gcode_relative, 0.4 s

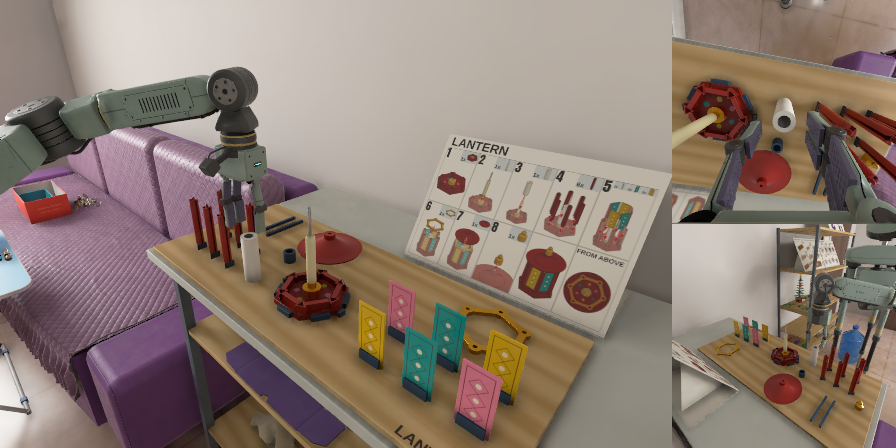R 692 -260 148, 0 0 -100, 18 98 0, 56. Base. Camera 116 -719 480, 82 38 -43, 42 -91 0

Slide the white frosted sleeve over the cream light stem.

G91 G1 X0.6 Y0.6 Z-7.5
